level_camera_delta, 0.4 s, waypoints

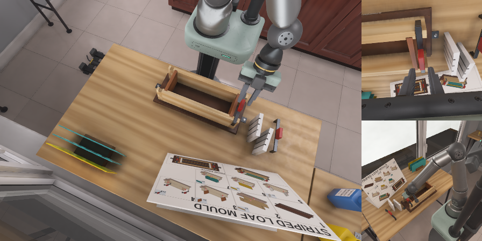R 226 554 270, -17 91 -39, 91 0 -40, 23. Base. Camera 701, 1 94 33, 100 -1 0

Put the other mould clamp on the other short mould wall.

R501483501
